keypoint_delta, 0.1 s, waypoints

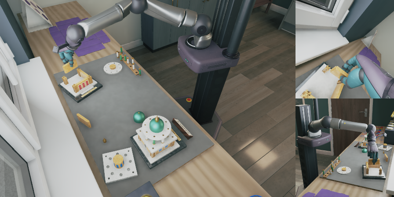R -423 650 872, 0 100 2, -82 -1 57, 7, tips 15 34 124, 24 56 125, 6 56 126, -10 43 56, -22 42 51. Base. Camera 798, 0 73 69, 100 1 0

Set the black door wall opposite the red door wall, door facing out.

R490512505493500504507500500t501515495i499493498m500492497r500500500l501499501 B499500500
